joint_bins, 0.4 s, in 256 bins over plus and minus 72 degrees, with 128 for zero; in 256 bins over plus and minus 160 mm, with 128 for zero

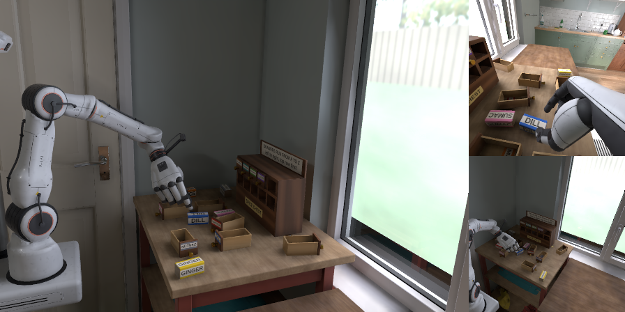R joints -27 5 113 -73 90 131, 568 44 82, 46 -10 -88, -22 -98 -1, 24, tips 21 35 176, 21 98 178, 9 62 105, -14 57 94, -31 56 84. Torso joints 375. Base. Camera 192 -1229 600, 39 89 -25, 92 -39 3

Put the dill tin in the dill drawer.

128 130 131 129 124 133 45 128 128 128 128 128 128 128 128 128 128 128 128 128 128 128 128 128 128 128
